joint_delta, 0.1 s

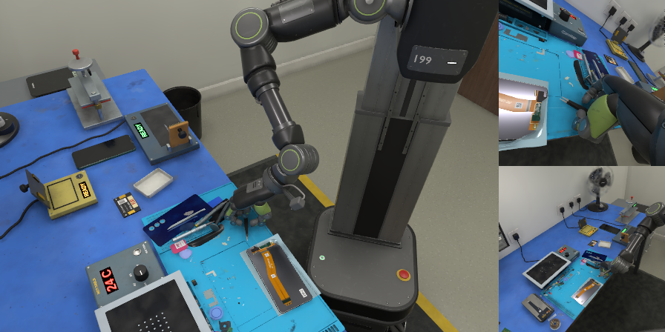R joints 17 74 122 111 22 79 -44, 380 -341 767, 12 2 -99, 16 -99 0, 7, tips 18 35 98, 21 67 97, 6 50 70, -12 47 63, -26 44 58. Torso joints 818. Camera 934 -178 1502, -70 -19 -69, -26 97 -1

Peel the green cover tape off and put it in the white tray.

R503510502510508503498500t500500500i500500500m500500500r500500500l500500500
